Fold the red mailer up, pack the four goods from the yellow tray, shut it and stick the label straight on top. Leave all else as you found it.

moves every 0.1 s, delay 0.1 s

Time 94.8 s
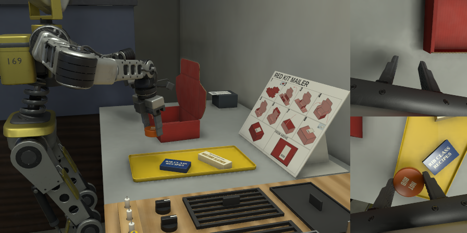C516 R484589511513599511565500424056e446525437 L459590621523597503511501401042e395549668

R511501558501511500500
R512500558501510500500
R512500558500510500500
R511500558500511500500
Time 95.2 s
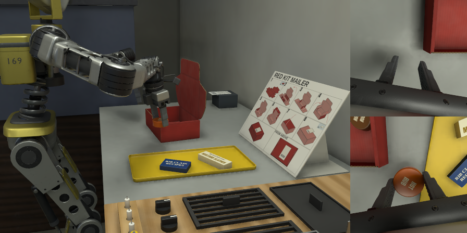C516 R489589536515599509552500414056e465534457 L459590622523597503511501401042e395549668

R511500558501511500500e524508557
R511501556501510499500e519504557
R510508551500509499500
R508516543500507500500
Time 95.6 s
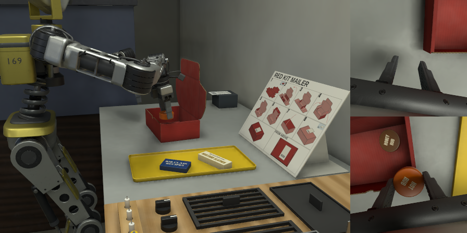C516 R494590560516598506537500407056e476538482 L459590622523597503511501401042e395549668

R505530525501504500500
R502539508
R500537499
R500530498
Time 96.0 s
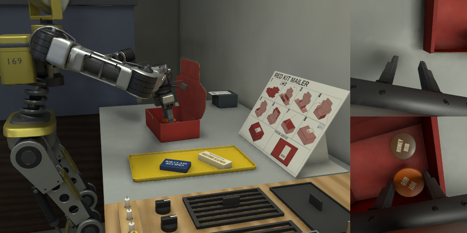C516 R496603569516598506532500405056e476544495 L459590621523597503511500401042e395549668

R500523500
R500519500
R500511499
R500504499500500500512
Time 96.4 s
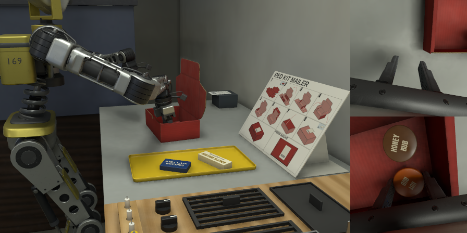C516 R496612569516598506532500405056e474549496 L459590622523597503511500401042e395549668

hold
hold
hold
R500498500
R500488500e504491500
